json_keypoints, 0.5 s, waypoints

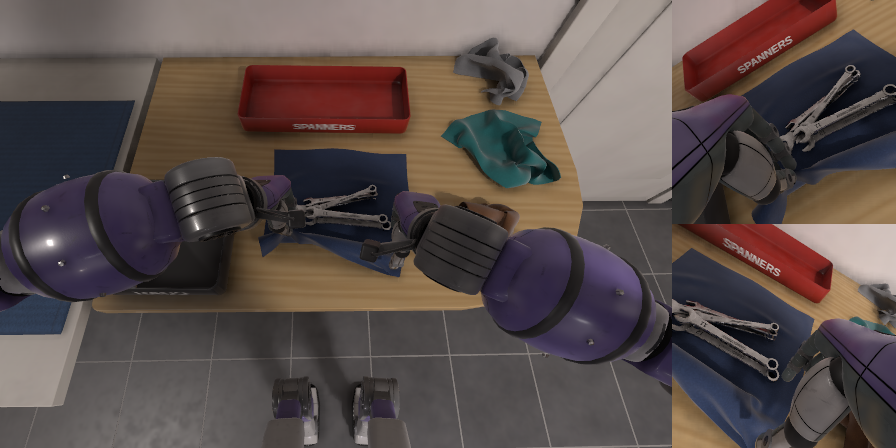R 334 -97 57, -8 9 -99, 99 -11 -9, 41, tips 15 5 125, 15 78 125, 6 43 75, -10 40 66. L 352 80 63, -21 -12 -97, -98 7 21, 0, tips 16 -44 122, 21 -57 124, 4 -54 123, -12 -52 121. Base. Head 0 66. Camera 139 0 559, 41 0 -91, 0 -100 0
{"right": {"points": [344.4, -108.4, 176.4, 304.1, -94.2, 60.2, 364.3, -100.6, 54.5], "thumb": [15.1, 5.2, 124.6], "index": [15.0, 78.5, 125.2], "middle": [5.6, 43.4, 74.5], "ring": [-9.9, 39.9, 66.4]}, "left": {"points": [377.4, 94.5, 179.2, 342.0, 80.4, 65.0, 361.5, 79.1, 60.8], "thumb": [15.6, -43.7, 121.7], "index": [21.2, -56.7, 124.5], "middle": [4.1, -54.0, 122.9], "ring": [-12.2, -52.4, 121.2]}, "base": [0.0, 0.0, 0.000], "head": [-0.001, 1.153]}

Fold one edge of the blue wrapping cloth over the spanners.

{"right": {"points": [319.3, -100.6, 170.4, 301.2, -90.5, 50.0, 345.8, -99.4, 51.2], "thumb": [15.1, 17.7, 124.5], "index": [15.2, 68.9, 124.4], "middle": [6.1, 43.3, 73.9], "ring": [-9.9, 40.0, 65.9]}, "left": {"points": [377.5, 94.4, 179.2, 342.1, 80.4, 65.0, 361.7, 79.1, 60.9], "thumb": [17.7, -57.6, 115.6], "index": [20.4, -46.2, 120.3], "middle": [4.3, -52.5, 122.2], "ring": [-12.2, -52.3, 121.2]}, "base": [0.2, 0.2, 0.000], "head": [-0.001, 1.150]}
